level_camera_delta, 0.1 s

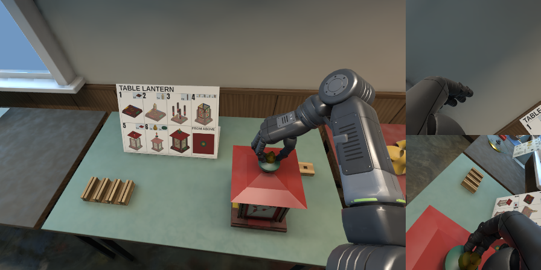R 147 458 321, 1 100 0, -99 1 14, 23, tips 15 28 125, 24 66 126, 6 65 126, -10 41 66, -22 39 60. L -448 165 394, 11 87 49, -19 50 -85, 96, tips 15 12 123, 21 -106 124, 4 -106 125, -13 -107 122, -28 -104 102. Base. Camera 750, -5 75 66, 100 6 0

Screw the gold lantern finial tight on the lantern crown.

R500499499500551500482t502521493i498491497m500489495r500500498l501500498 L501499499 B500500500
